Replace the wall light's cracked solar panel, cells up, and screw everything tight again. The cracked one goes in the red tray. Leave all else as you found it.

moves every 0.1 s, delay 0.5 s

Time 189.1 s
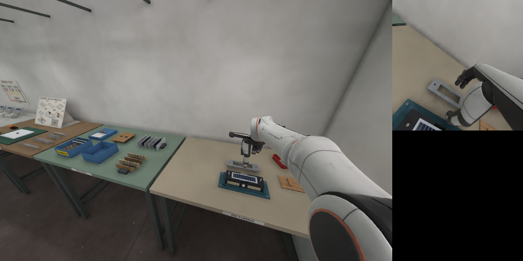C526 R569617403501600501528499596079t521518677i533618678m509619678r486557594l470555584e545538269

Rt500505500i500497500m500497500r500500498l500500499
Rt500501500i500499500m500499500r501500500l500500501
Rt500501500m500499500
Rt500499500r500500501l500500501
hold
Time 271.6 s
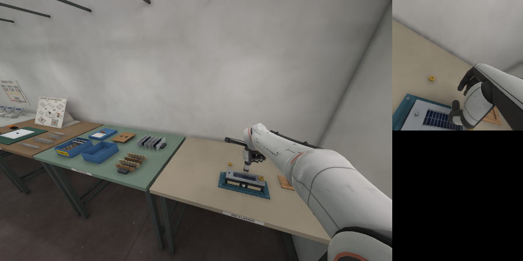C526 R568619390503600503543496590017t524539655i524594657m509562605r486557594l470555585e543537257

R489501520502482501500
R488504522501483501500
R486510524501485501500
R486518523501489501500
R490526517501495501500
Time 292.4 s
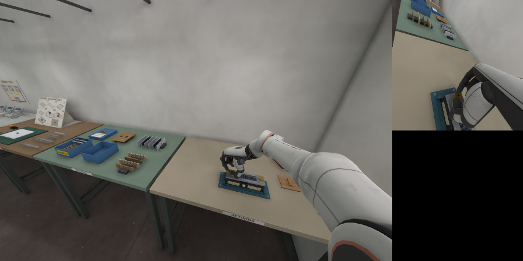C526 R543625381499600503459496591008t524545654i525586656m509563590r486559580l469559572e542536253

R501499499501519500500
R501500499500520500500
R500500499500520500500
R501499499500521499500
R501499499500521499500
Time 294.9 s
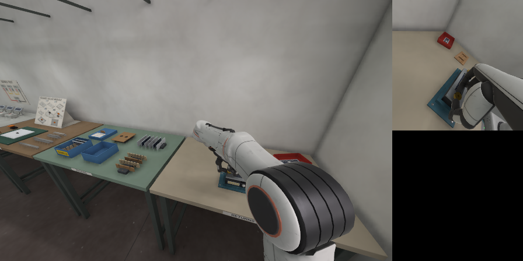C526 R544625380505600499600495506013t526542655i525587655m509564589r485561579l469560572e536540274

R501499499501466501500t500501500m500500509r500499504l501498508
R501498500502473501500m500499508r500498505l501500504
R501497500502479501500r500497505l501501504
R501498500501480501500r500498504l501500502
R501499500501480501500m500500501r499500503
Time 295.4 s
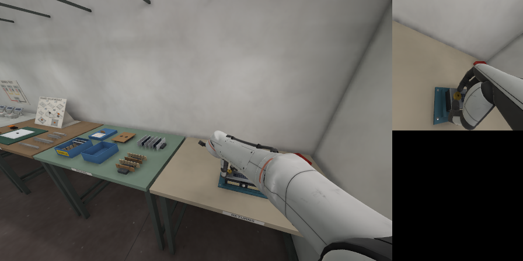C526 R544625380504600502562496578016t525540655i524592656m509563596r486558585l468557576e542536251

R501499500501481501500
R502499500501481501500r500501502l500499501
R502499501501481501500r500501501
R501499501500481501500r500501501l501499501
R501498500500481501500
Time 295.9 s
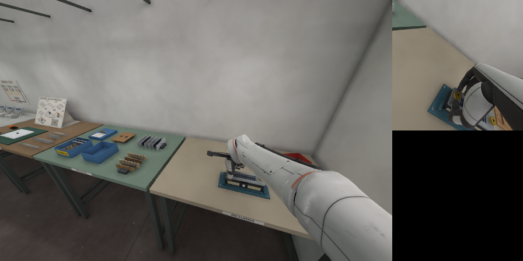C526 R544625380503600503519496598015t525540655i524592656m509562604r486556591l469557583e542537246

R501498500501480501500
R500499500500478501500
R500499501500475501500
R501499501500474501500
R501499501500472501500
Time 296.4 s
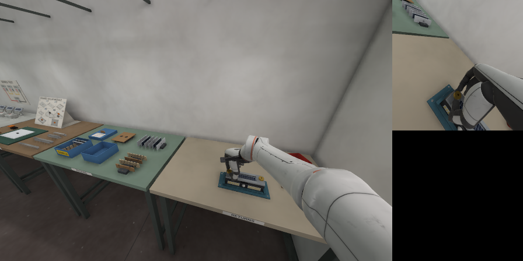C526 R544625381501600504483496598015t525540655i524592656m509561605r486557594l470556584e541536249

R500499501500467501500
R500500501499462501500
R500500500499458501500
R499500500498454501500
R499500500498452501500
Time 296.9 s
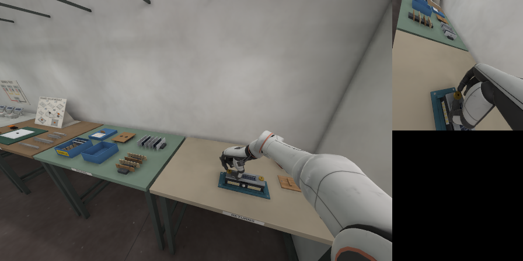C526 R543625381499600505441496581015t525540655i524592656m509561605r486557594l470555584e544537260

R499500500498454501500
R500500500498464500500
R500500500498482500500
hold
hold
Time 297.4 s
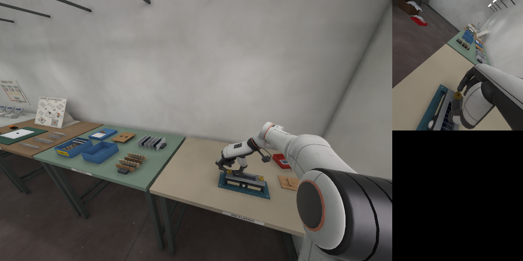C526 R542625381497600503401496515015t525540655i524592656m509561605r486557594l470555584e551543285

hold
hold
hold
R499499499
hold
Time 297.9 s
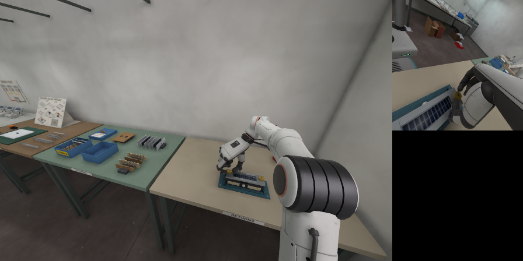C526 R542625381496600501404496474015t525540655i524592656m509561605r486557594l470555584e552549296

R500499499500499500500
hold
hold
Rt500505500i501495500
hold
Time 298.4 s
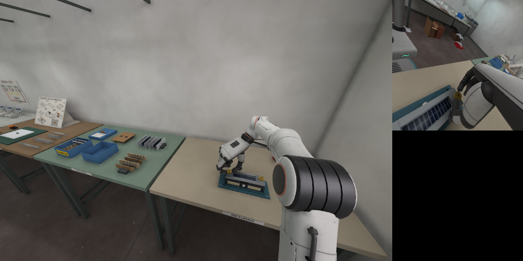C526 R542625381496600500404496474015t525540655i524592656m509561605r486557594l470555584e552549296

Ri501495500
Rt499498500i500495500
Rt500498499i500499499
Rt500501498i500498498m500500499r500501498l500500499
Rt501505498i501496497m500500495r500500496l500500496
Ri501495498r500500496l501501496
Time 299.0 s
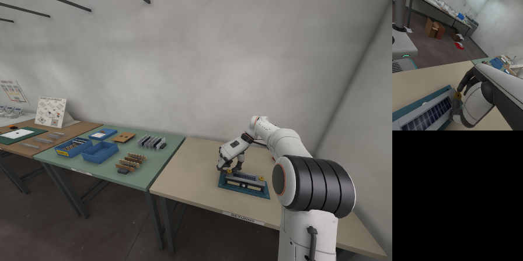C526 R542625381496600500404496473009t525544655i525588657m509561605r486557594l470555584e552549296

R500499499500504500500t500505499i501494498m500500495r500500496l501501496
R500499500500511500500m500500496r500500496l501501496
R501498500500522500500t500505499m500500496r500500496
R502498499501536500500m500500496r500501496l500501497
R502499499501545500500m500500496r500501496l500501497
R502499499502547500500i501494498m500500496r500501496l500501497
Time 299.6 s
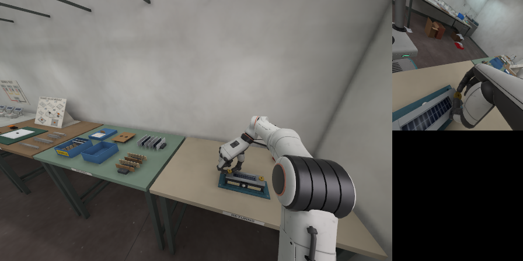C526 R542625381496600500403496475008t525545654i525586656m509562600r486557590l470556580e552549296

R502498499502546500500m500500496r499501496l500501497
R501498498503542500500
R501499498503539500500t501505498m500502498r499502498l500501498
R501499498502533499500
R501499499502528499500
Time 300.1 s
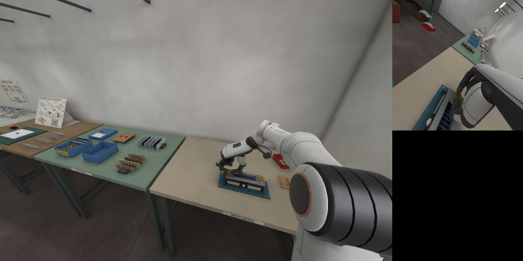C526 R542625381497600501408497540007t524545654i525586656m509562593r486558583l470558575e549540277

R501499499501524499500m500501499r500502499
R501499498501523499500
R501499498501522499500
R501499498501521499500
R501499499501519499500
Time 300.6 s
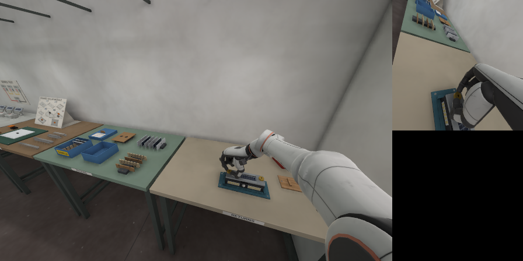C526 R543625381498600504455496589008t524545654i526585656m509564590r486560580l469559572e543536255

R500499499500519500500
R500499499500519500500
R500499499500520500500
R500499499500521499500
R501499499500521499500
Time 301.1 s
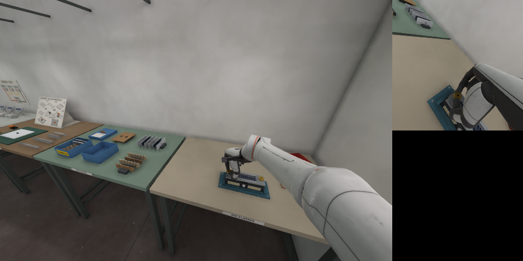C526 R544625381501600505494496600008t525545654i526585656m509564589r486561580l469559572e542536247

R501499499500521500500
R500500499500523500500
R500500499500529499500
R500499499499536499500
R500499499499542500500
